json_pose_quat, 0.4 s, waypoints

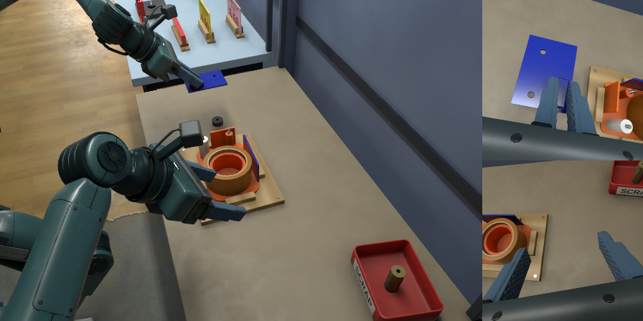R 475 -218 169, 71 16 -69, 22 -98 0, 80. L 522 155 136, 68 -3 -73, -1 -100 3, 12. Base. Camera 391 -605 617, 21 69 -69, 95 -32 -3
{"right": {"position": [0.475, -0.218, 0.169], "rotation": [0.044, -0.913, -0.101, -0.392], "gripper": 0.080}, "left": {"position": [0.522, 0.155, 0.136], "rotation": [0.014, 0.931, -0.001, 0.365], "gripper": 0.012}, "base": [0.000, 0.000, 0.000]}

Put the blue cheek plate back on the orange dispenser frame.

{"right": {"position": [0.475, -0.217, 0.169]}, "left": {"position": [0.509, 0.034, 0.131], "rotation": [0.016, 0.930, -0.009, 0.367], "gripper": 0.000}}
